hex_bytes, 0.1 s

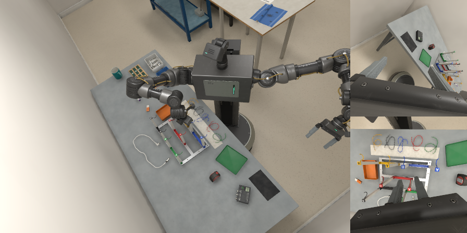R -195 1228 660, 7 98 21, 76 9 -65, 30. L 512 1251 471, -63 68 -37, -77 -50 40, 110. Base. Camera 2327, -19 85 49, 98 21 0

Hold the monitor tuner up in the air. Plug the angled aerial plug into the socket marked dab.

76476D80F80D82C896B9A7FB7EE83D75689882A000800800800
